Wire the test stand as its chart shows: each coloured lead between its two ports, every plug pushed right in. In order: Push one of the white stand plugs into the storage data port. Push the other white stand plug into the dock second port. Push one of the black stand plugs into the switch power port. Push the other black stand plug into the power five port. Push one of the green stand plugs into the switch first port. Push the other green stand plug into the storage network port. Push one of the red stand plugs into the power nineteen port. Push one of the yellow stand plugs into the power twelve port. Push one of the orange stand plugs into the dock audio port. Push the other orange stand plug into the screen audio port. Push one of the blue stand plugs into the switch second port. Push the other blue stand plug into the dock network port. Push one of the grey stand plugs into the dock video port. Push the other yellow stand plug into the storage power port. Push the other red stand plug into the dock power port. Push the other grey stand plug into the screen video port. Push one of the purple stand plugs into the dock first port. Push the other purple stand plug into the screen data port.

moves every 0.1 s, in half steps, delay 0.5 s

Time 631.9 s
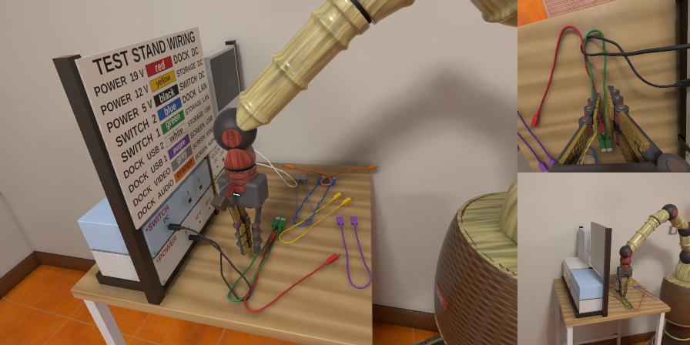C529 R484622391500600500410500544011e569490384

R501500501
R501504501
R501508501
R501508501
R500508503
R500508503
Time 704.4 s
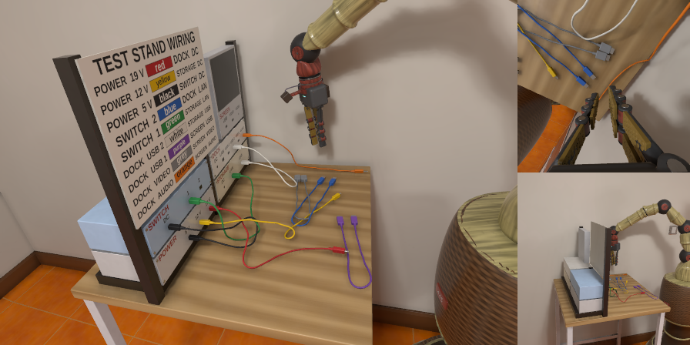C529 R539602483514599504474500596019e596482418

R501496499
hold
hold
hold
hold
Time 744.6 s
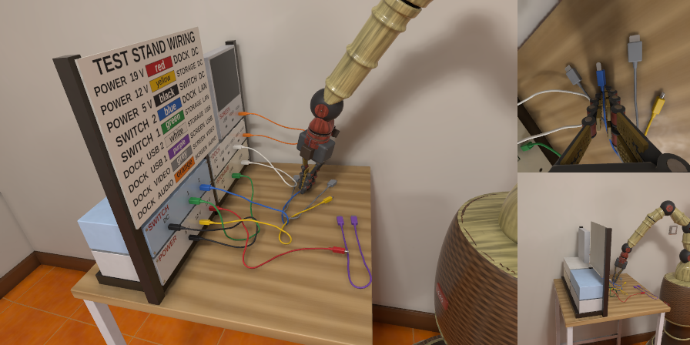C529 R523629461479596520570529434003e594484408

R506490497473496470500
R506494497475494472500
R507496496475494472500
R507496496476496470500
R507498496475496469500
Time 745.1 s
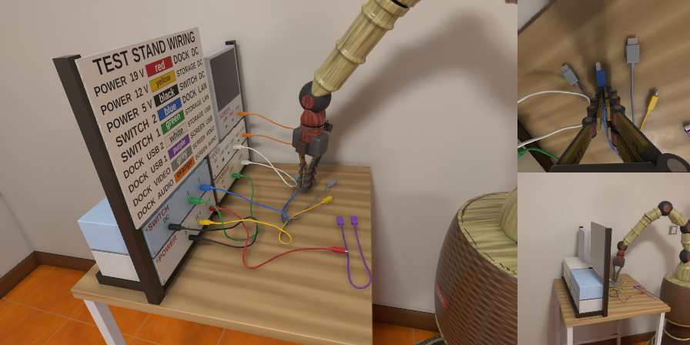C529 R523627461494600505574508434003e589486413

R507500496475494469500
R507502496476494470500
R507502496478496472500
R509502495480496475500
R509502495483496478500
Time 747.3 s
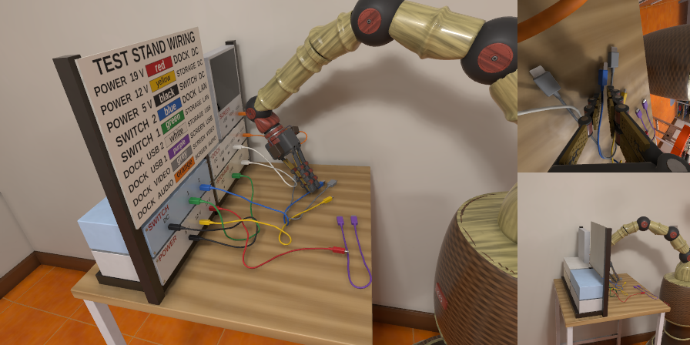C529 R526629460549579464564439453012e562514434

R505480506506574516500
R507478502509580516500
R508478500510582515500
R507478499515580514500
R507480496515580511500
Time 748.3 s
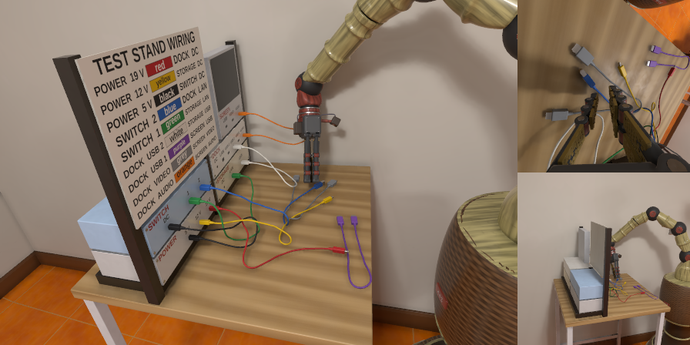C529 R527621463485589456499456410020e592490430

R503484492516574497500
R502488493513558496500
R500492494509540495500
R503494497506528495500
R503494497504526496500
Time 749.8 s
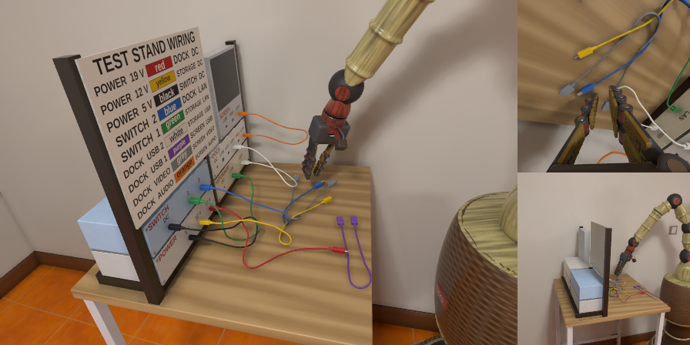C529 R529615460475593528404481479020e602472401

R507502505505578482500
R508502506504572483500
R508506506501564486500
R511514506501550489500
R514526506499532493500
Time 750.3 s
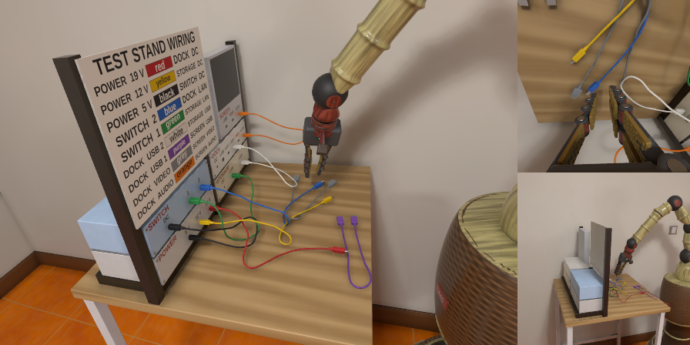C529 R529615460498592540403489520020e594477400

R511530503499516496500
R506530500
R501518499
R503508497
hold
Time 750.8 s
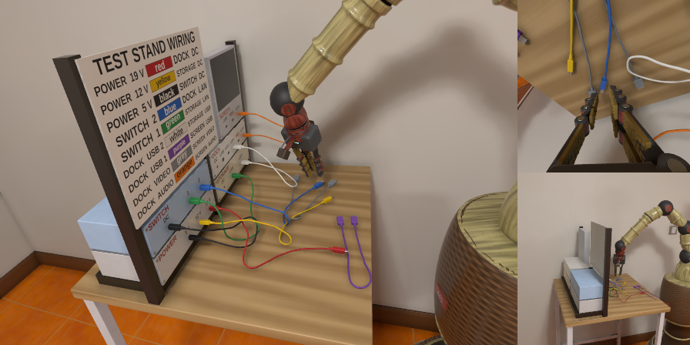C529 R531617462529589534425499567020e582485405

Re507514496
hold
hold
hold
R500498500501506501500
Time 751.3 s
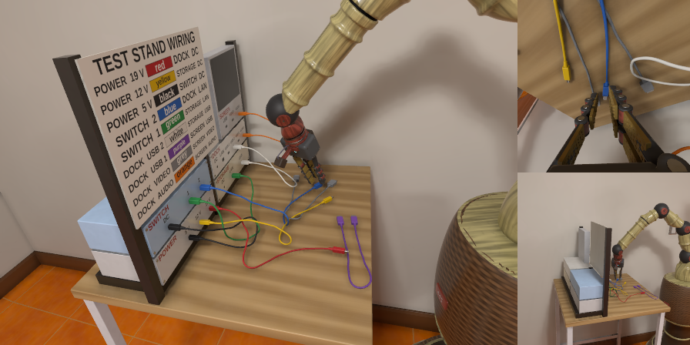C529 R532623463534589532430501572020e577489408

R497498503501512501500
R496500504500516500500
R494500503500518500500
R497504503500512500500
R500506500
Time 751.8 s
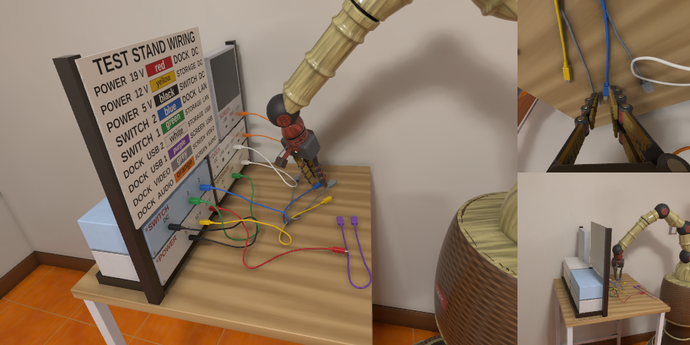C529 R532623463533589532430501572020e578489407

R501508499
R501508499501500501500
R501506499
R503506497
R501504499
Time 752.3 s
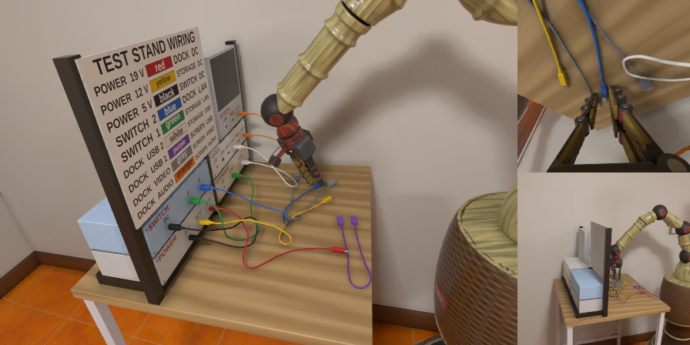C529 R531624464537589528439500580020e575492410

R501504499
R501502499
R501502499
R501496499
hold
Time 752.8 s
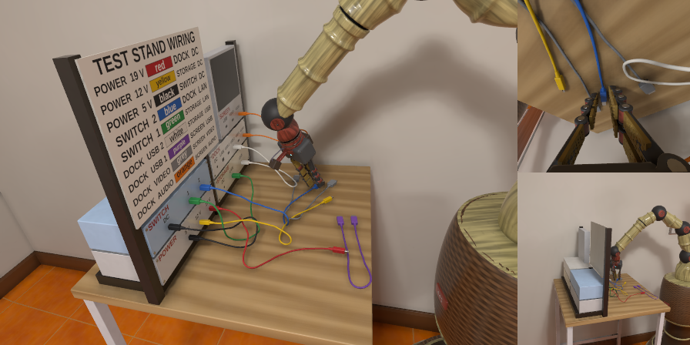C529 R531627464536589528440499580020e574493410

hold
hold
hold
hold
R501496499500500500480
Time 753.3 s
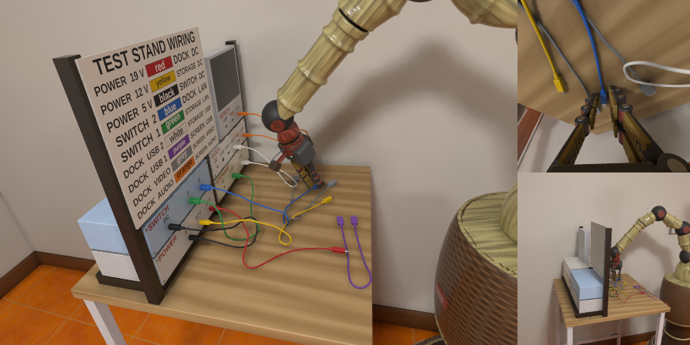C529 R531628464536589528440499580020e574493410

hold
hold
hold
hold
hold
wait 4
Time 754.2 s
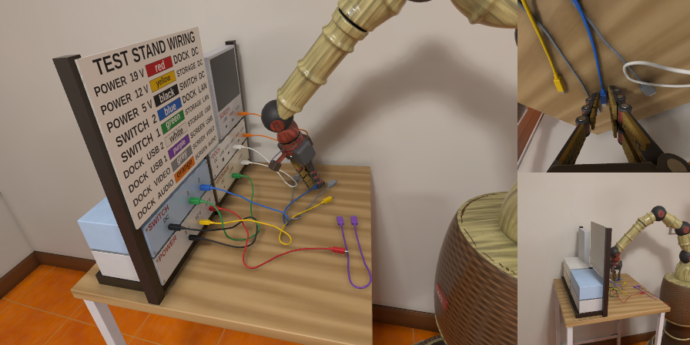C529 R531628464536589528440500580012e574494410

hold
hold
R502482496
R500466494500496500500
R498450491500482500500
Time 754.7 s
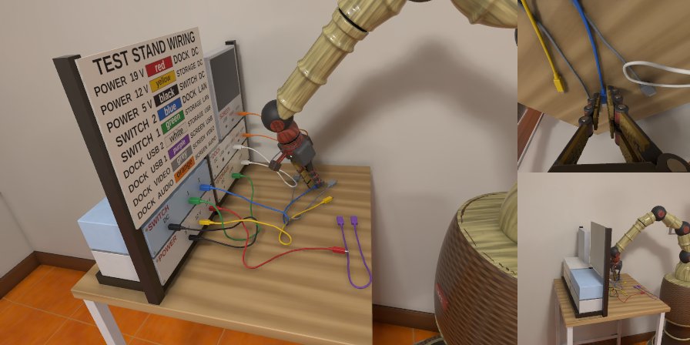C529 R531628464536589528440500580011e574493410

R495444486500466500500
R488438478501452499500
R484438474501444499500
R482442476500440500500
R480446478499438499500
R477450480496440496500
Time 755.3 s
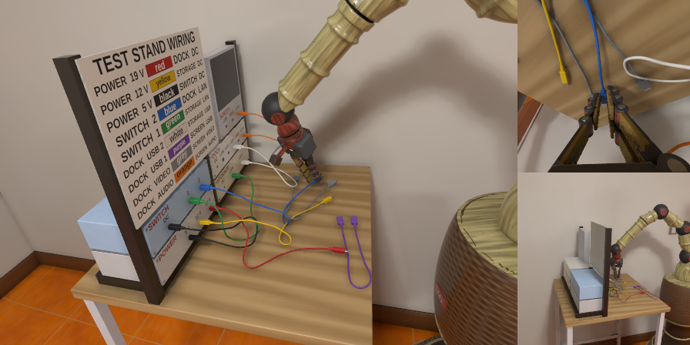C529 R530621463534589531433500574011e577490408

R474454480493442490500
R471458483490444480500
R468460485490446471500
R468464485492450464500
R468468485495452461500
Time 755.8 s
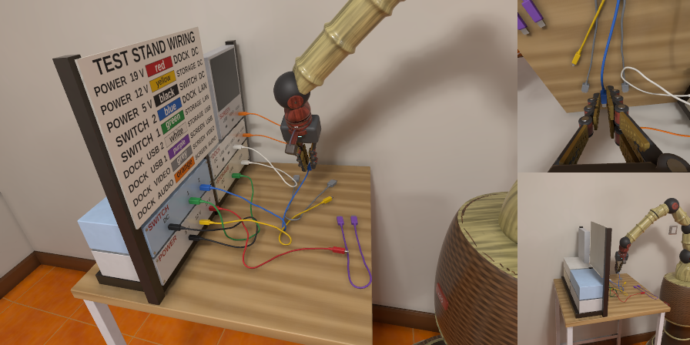C529 R525606457515589544405500531011e589479398

R468468485502454460500
R468472485507454459500
R465474485511454458500
R464478487514456458500
R461484489519456461500
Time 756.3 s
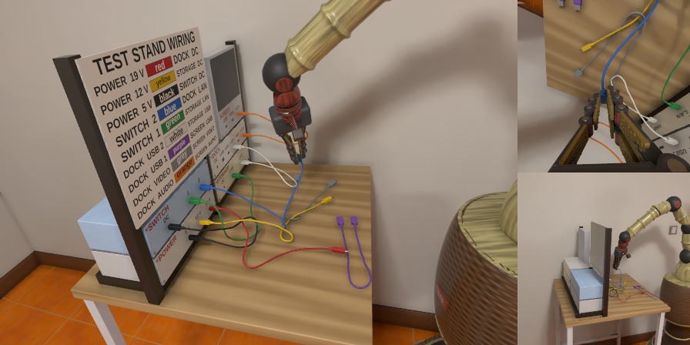C529 R516596453516589544406527479011e589477395

R461488492525456462500
R462492494530458465500
R462496496533458468500
R462502499536458471500
R462506502540458473500
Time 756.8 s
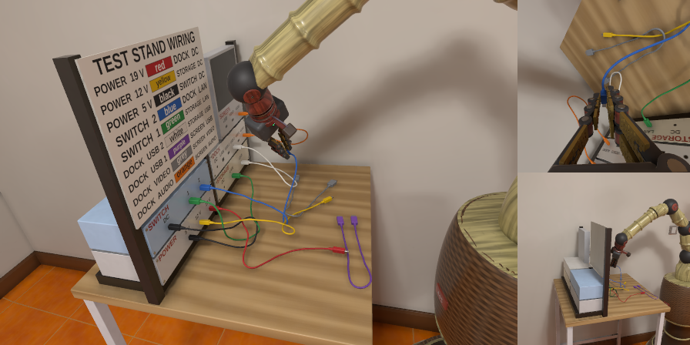C529 R506590449526576560437560451011e576482391

R460510503541458477500
R460514506544458480500
R460516509545460487500
R461522511543460491500
R465528512539464495500
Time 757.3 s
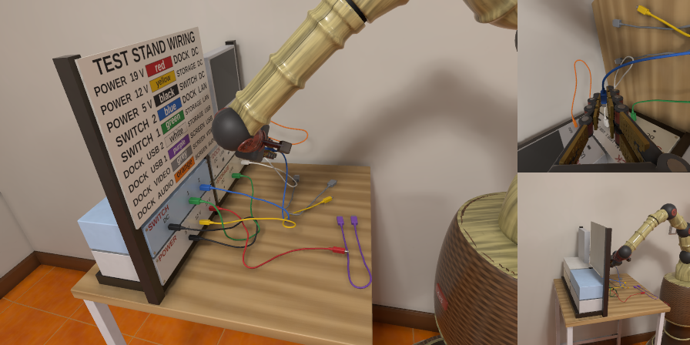C529 R495590449517547587478587457011e565491384

R468530512534468499500
R468530512524476500500
R469526514514486501500
R474520513
R481512509
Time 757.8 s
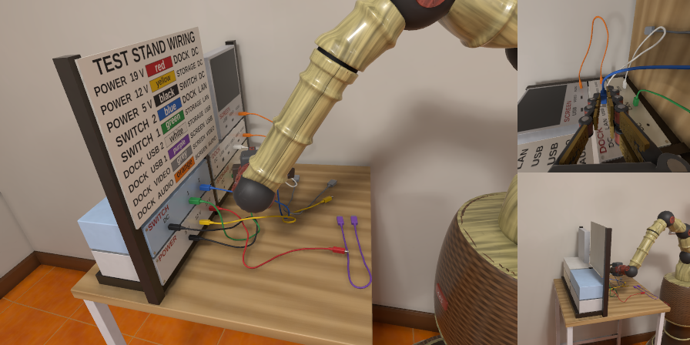C529 R484595450488512599500599488011e556503381

R491504505
hold
R501498501500498500500
hold
hold
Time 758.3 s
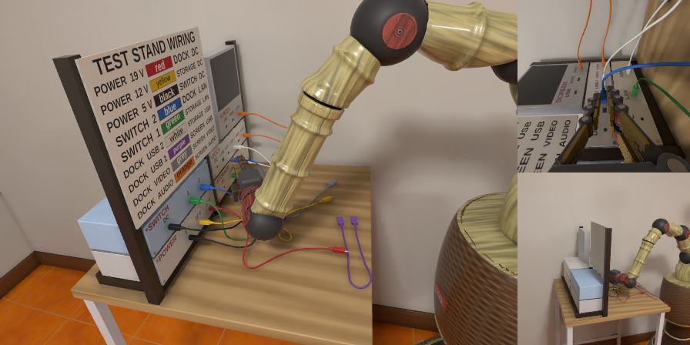C529 R476601453478500597500600500011e549513383

hold
hold
R503496503
R504496504
hold
hold
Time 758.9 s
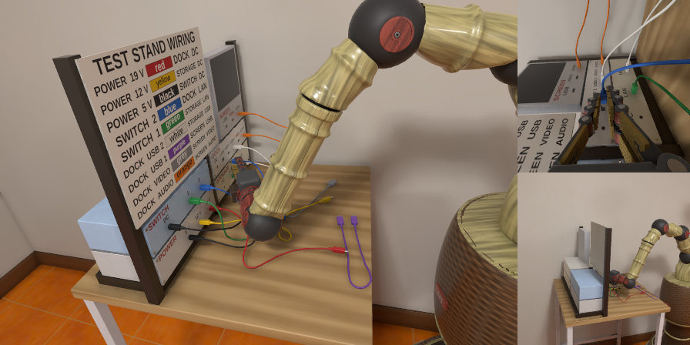C529 R476602453477500597500600500011e549514383

hold
R500498503
R496496504
R493494507
R491494505
R491494505499500499500
R491494505
R493496507
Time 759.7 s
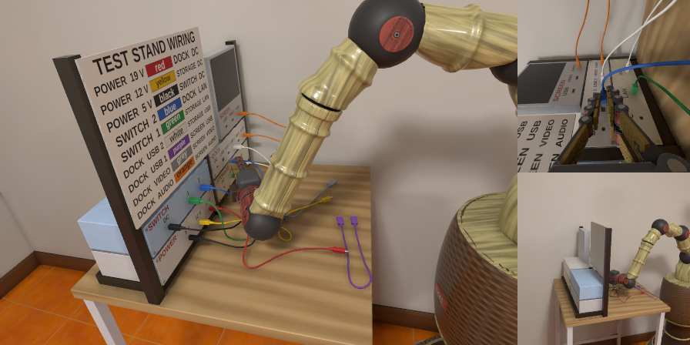C529 R476602453477500597500600500011e549514383

R494498505500498500500
R494496503
R494496503
R493496504
R493498504
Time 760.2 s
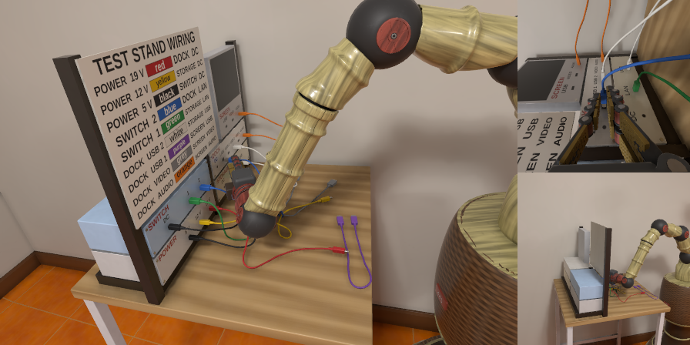C529 R472601455477500597501600500011e548514384

R490498504500500500500
R487498504
R488498505
R488498505
R487498504
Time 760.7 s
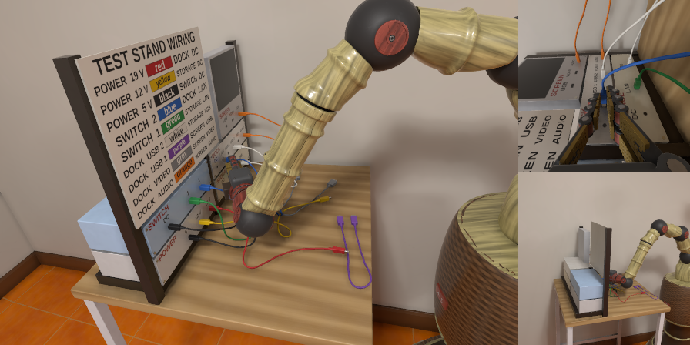C529 R471601455476500597501600500011e548515384

R486498505
R486498505
R488498505
R486498505
R483498505
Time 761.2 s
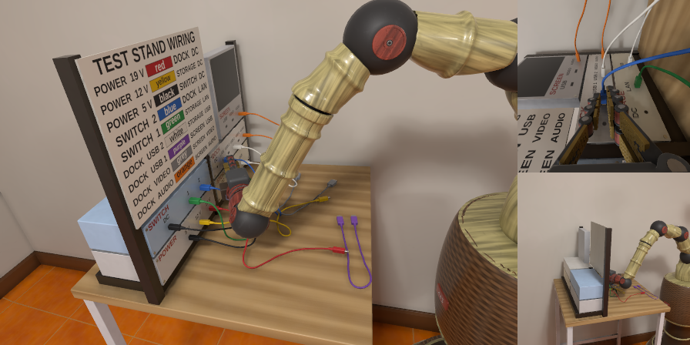C529 R469601455477500597501600501011e546516384

R480498507
R500498503500500500500
R500498503500498500500
hold
hold
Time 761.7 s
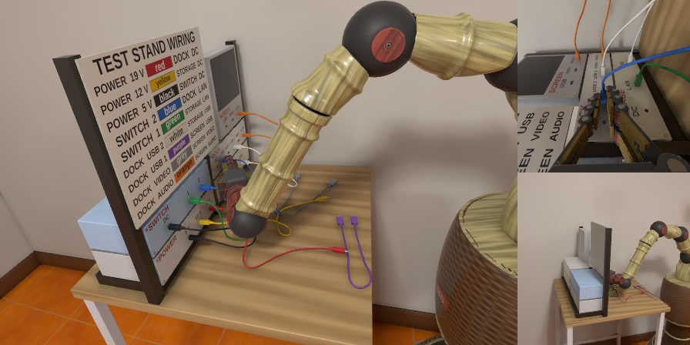C529 R468601455478500597501600501011e545518384

hold
hold
R500498503499496501500
R501498501
hold
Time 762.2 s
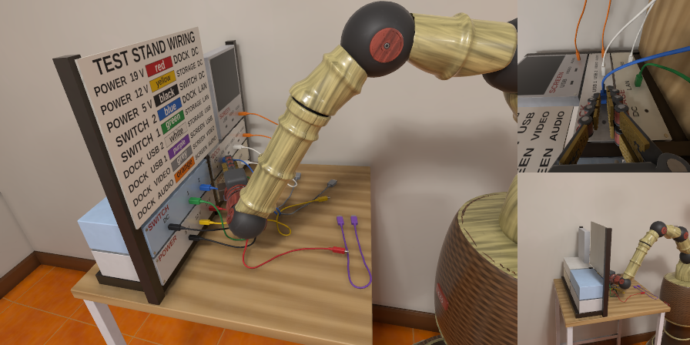C529 R468601455478499597502600501011e546517384

R501498501
hold
hold
R503496500500500500500
hold
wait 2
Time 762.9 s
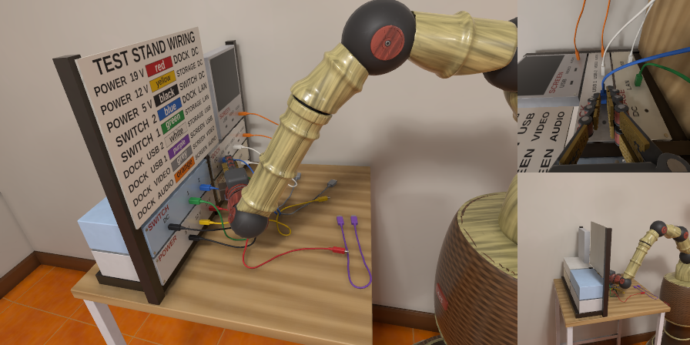C529 R469601455477500597501600501011e546516384

R503496500500500500510
hold
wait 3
R503498503
hold
hold
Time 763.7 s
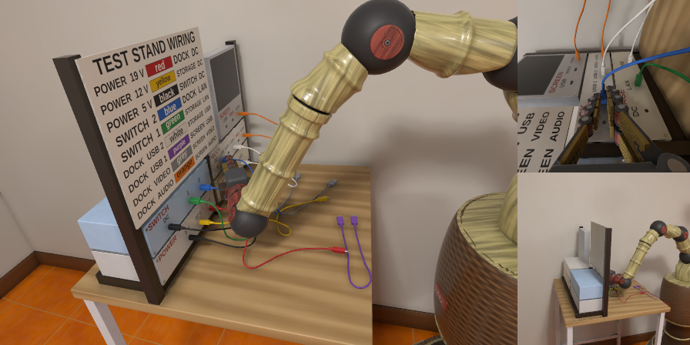C529 R469601455477500597501600500011e547516384

R504498496
R512496481496500498500
R522490464487498498500
R531470454471498494500
R545458454454500490497
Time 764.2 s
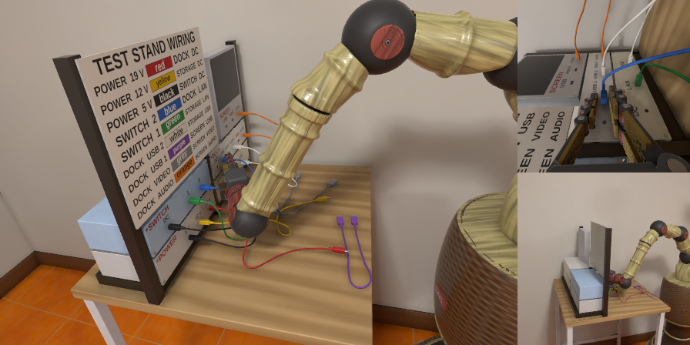C529 R469601455477500597501600501021e547516384

R559454466437500487500
R569472481427500485500
R571490496422500484500
R569510505423498483500
R562518509427498485500
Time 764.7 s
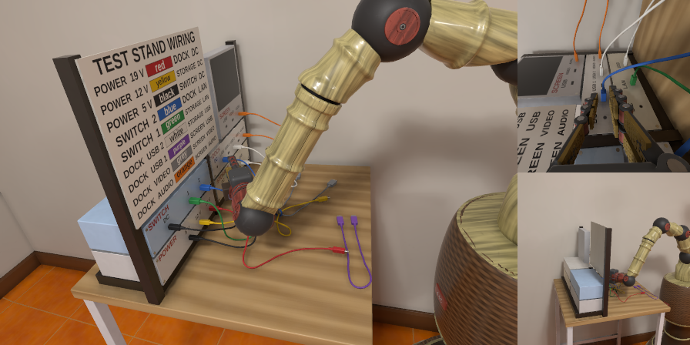C529 R473598447476514596505599487021e557502380

R557520510431498486500
R556520512433500488500
R557520513436500488500
R566526514436498488500
R577534514433498488500
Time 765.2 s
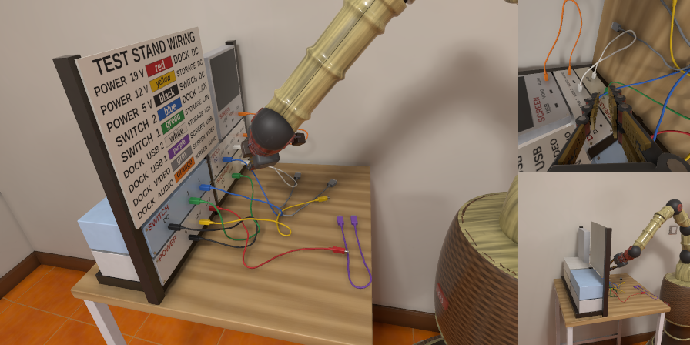C529 R491596444481570569517571432018e584477387

R589542512441498491500
R596546508466500495500
R599548503487500498500
R591546497
R571544498
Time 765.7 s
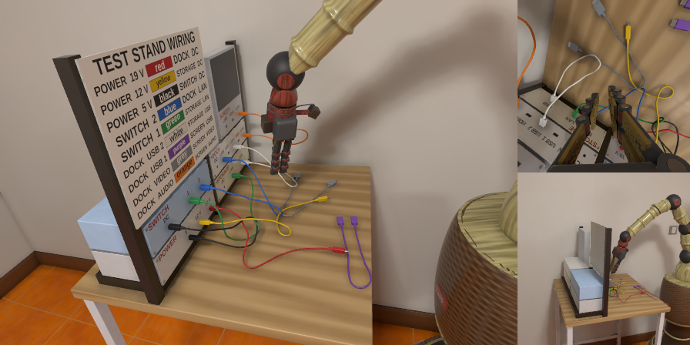C529 R507602447490598519523521405018e592473401

R548546500
R530542500
R516534499
R506522497
hold
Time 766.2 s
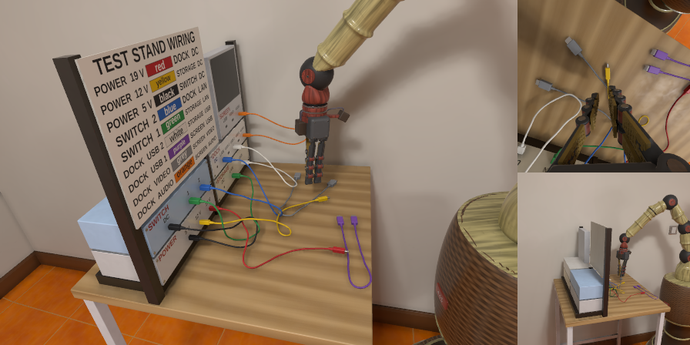C529 R530615448493600497524499403018e597473407

hold
hold
hold
hold
R500496497
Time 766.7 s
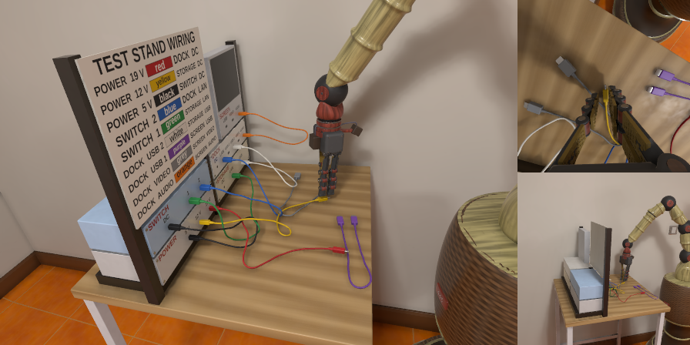C529 R535624448494600497524499403018e595476409

hold
R500496497
hold
hold
hold
R501502499
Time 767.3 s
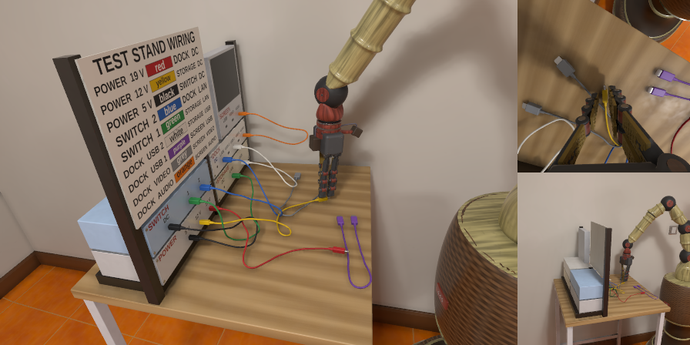C529 R535624448494600498524499403018e595476409

R502506496501500501500
R500508494
R500508494503498500500
R500508497
R501508499
R503506500
R504506499
R503504497
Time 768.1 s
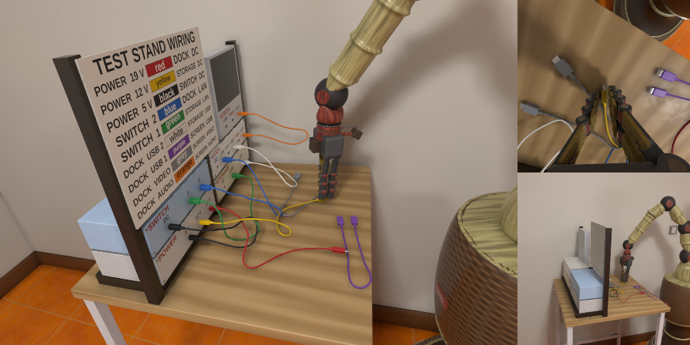C529 R535626447493600498524500403018e594476409

R503504497
R501504499
R501504499
R501496499
hold
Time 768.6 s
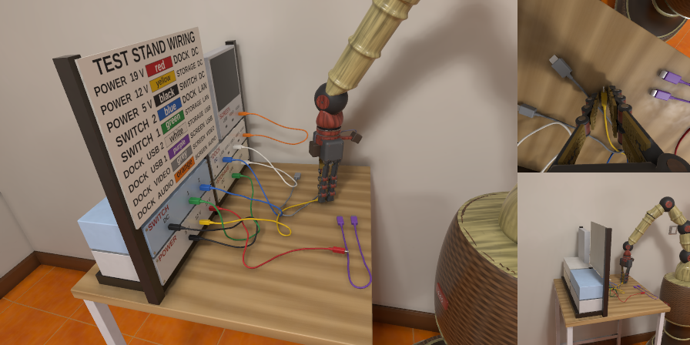C529 R535629447493600499524501403018e593477410

hold
hold
hold
hold
R501498499500500500482
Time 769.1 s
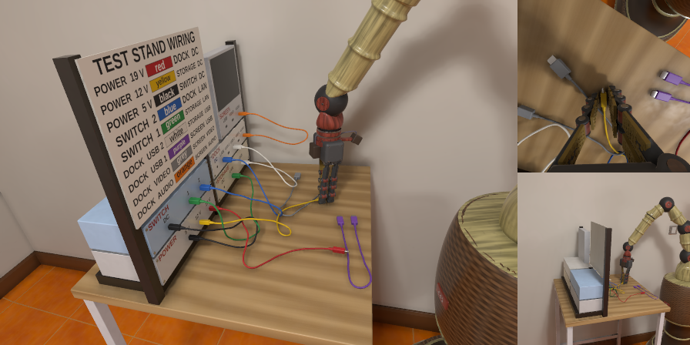C529 R535629447494600499524500403018e592478410

hold
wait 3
R501496499
hold
hold
hold
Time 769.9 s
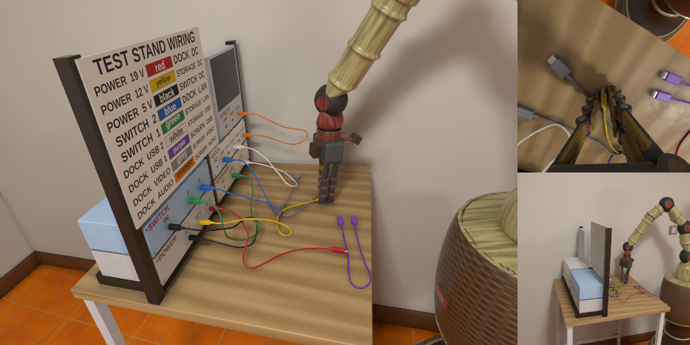C529 R535629447494600499524500403015e592478410

hold
R501490499
R501478499500494500500
R500462500500484500500
R496448504500470500500
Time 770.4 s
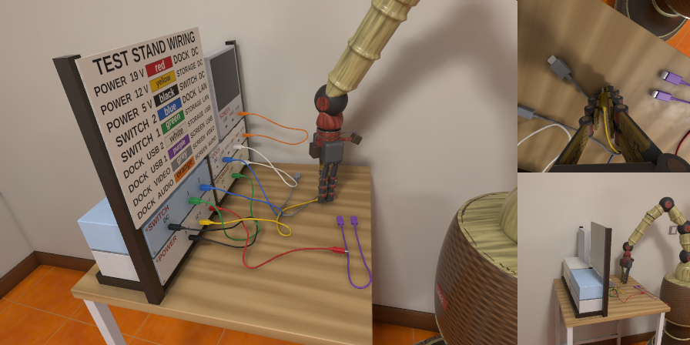C529 R535629447494600499524500403010e592478410

R485448516500458500500
R471466531500450500500
R462492539500448500500
R461514540501450501500
R471528531501458501500
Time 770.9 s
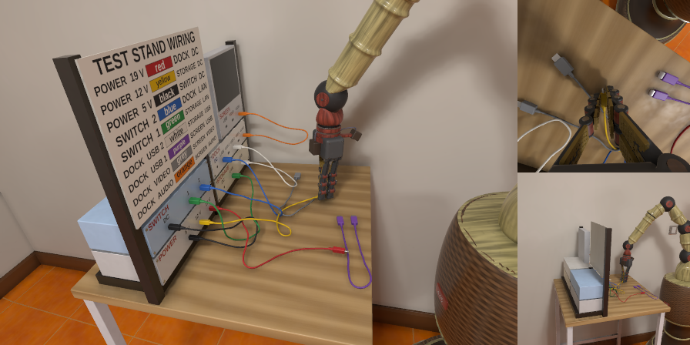C529 R535624447494600498532500405010e595475408

R485534516501468501500
R494532505501478501500
R500526500
R501516499
R501506499
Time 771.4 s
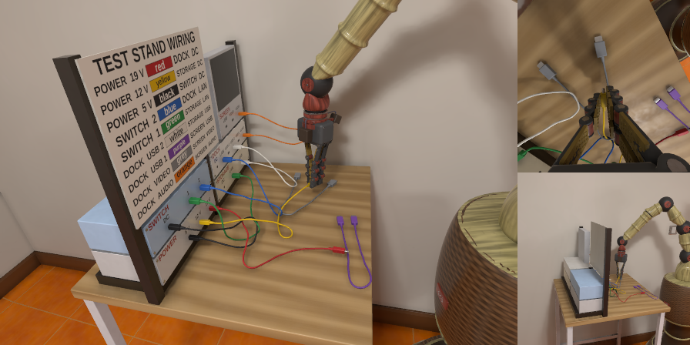C529 R527620455495600496566500425010e591478413

hold
hold
R503496497500498500511
R503494497
R503484497
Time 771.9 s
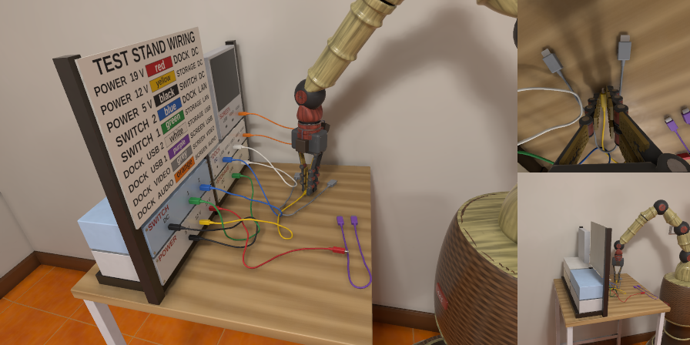C529 R525628458495600495578500437010e586483417

R501472499
R501464499
R501460499
R501462499
R500468497
R500480497
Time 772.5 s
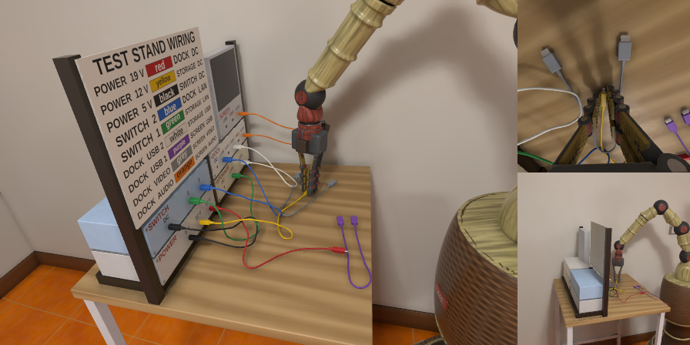C529 R525627458495600495578500438020e587482417

hold
hold
hold
R501488504500508500507
R499478511499520501500
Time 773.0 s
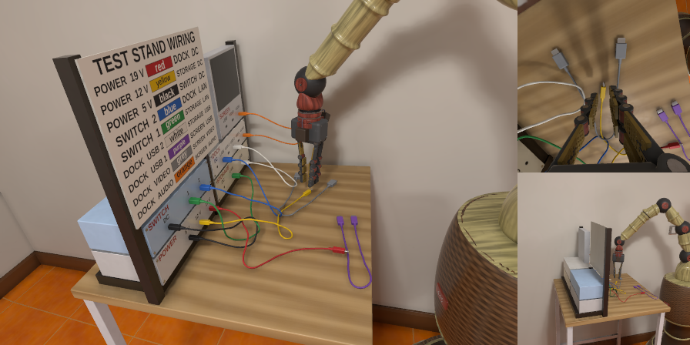C529 R525619458495600495578501438021e590479414

R498472515497538503500
R499474517497554503500
R498474518497566503500
R497476521497576505500
R497480521498580507500
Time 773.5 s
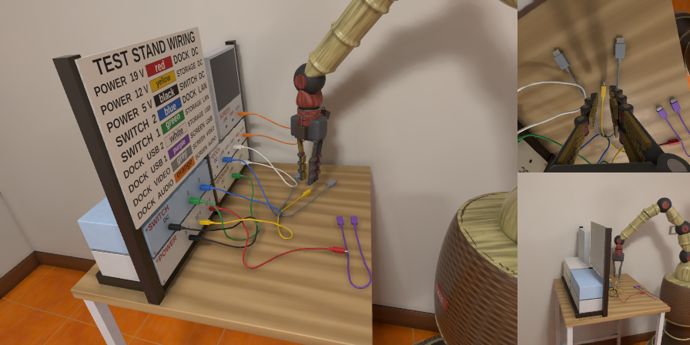C529 R525617459495600495574500433021e591479414

R497484521498582507500
R496488522498582507500
R494494524501582507500
R496500522503582506500
R496502520503582506500
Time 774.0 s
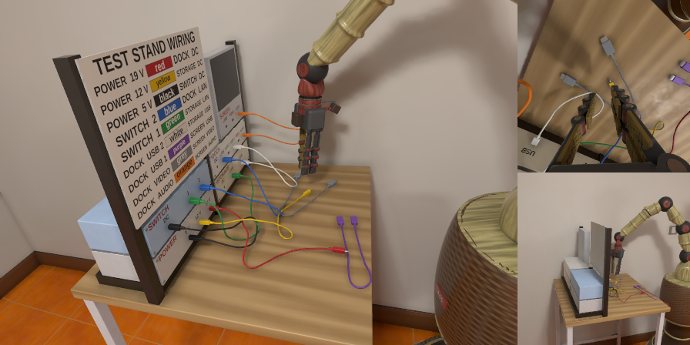C529 R524612464488599497523500403028e595477414

R496504520503582506500
R493506519505584506500
R493510519507584505500
R493512519505582503500
R495514518505580503500
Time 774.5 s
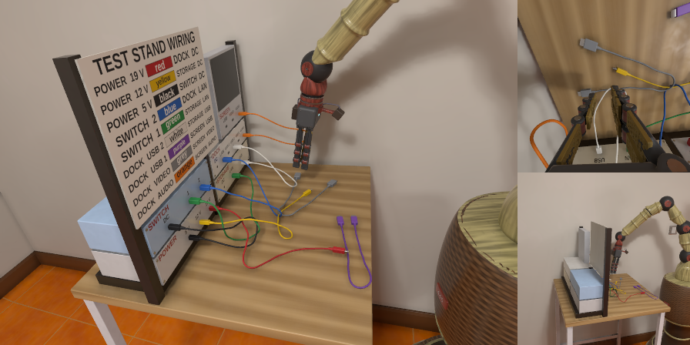C529 R522611471485598509451500413028e595476413

R493514519507580502500
R495516515507572502500
R495518512506564500500
R497520508506552500500
R497518505504542502500
